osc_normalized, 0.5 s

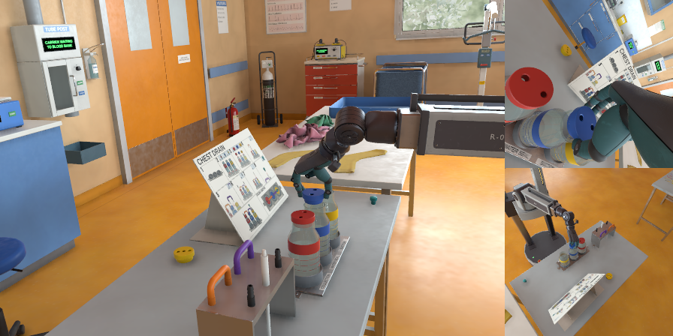R 633 148 961, 5 -33 -94, 99 11 1, 51, tips 15 13 122, 24 79 123, 6 78 123, -8 29 64, -17 31 56. Base. Camera 120 1106 1374, 56 -77 -30, -82 -57 -6

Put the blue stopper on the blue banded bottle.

[-0.006, -0.009, -0.060, 0.058, 0.016, -0.029, 0.22, 0.000, 0.000, 0.000, 0.000, 0.000, 0.000, 0.000, 0.000, 0.000, 0.000, 0.000, 0.000, 0.000, 0.000, 0.000, 0.000, 0.000, 0.000]
